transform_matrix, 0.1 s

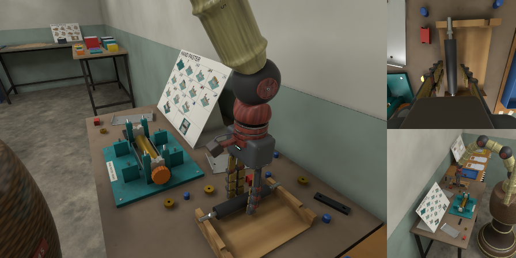R 613 106 42, 0 0 -100, 40 -92 0, 46. Base. Camera 484 -253 433, 5 87 -49, 100 -7 -3
matrix: 0.917 0.398 0.004 0.613 0.398 -0.917 -0.002 0.106 0.003 0.003 -1.000 0.042; gripper: 0.046
base: 0.000 0.000 0.000

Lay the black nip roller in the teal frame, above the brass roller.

matrix: 0.918 0.397 0.004 0.614 0.397 -0.918 -0.002 0.106 0.003 0.003 -1.000 0.041; gripper: 0.019
